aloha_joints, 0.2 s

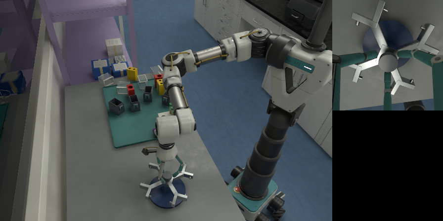R joints 73 38 -84 97 77 -87 -146, 601 -163 127, -1 1 -100, -91 -41 0, 47, tips 0 -30 200, 25 15 199, -26 15 199. Torso joints 446. Base. Camera 1022 299 1054, -50 -56 -66, -75 66 1
[1.281, 0.667, -1.462, 1.698, 1.339, -1.517, -2.546, 0.27, 0.000, -0.030, 0.200, 0.025, 0.015, 0.199, -0.026, 0.015, 0.199, 0.446, 0.000, 0.000, 0.000]

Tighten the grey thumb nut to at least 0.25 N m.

[1.297, 0.668, -1.486, 1.702, 1.344, -1.507, -2.747, 0.27, 0.000, -0.029, 0.200, 0.025, 0.015, 0.199, -0.026, 0.015, 0.199, 0.446, 0.000, 0.000, 0.000]
